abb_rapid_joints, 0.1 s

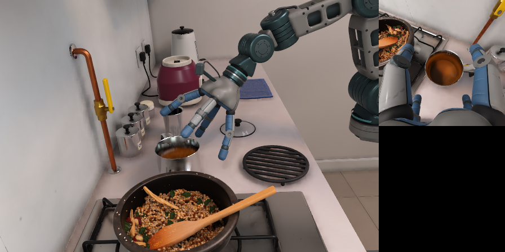R joints 28 -34 9 108 -15 19 124, 714 58 140, 64 31 -71, -11 -87 -49, 160, tips 0 -93 158, 93 0 158, 0 93 158, -93 0 158. Torso joints 542. Camera 664 766 520, 8 -89 -45, -100 -4 -8
MoveAbsJ [27.8,-33.5,8.8,108.0,-15.2,19.4,123.7], vmax, fine, tool0;
g_MoveTo 160.4;
Set_thumb [0.0,-93.3,157.5];
Set_index [93.2,0.0,157.6];
Set_middle [0.0,93.2,157.6];
Set_ring [-93.2,0.0,157.6];
Set_torso [541.7];

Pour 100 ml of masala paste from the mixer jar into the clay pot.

MoveAbsJ [28.2,-33.0,9.6,107.9,-16.2,18.8,124.7], vmax, fine, tool0;
Set_thumb [0.0,-93.3,157.6];
Set_index [93.1,0.0,157.6];
Set_middle [0.0,93.1,157.6];
Set_ring [-93.1,0.0,157.6];
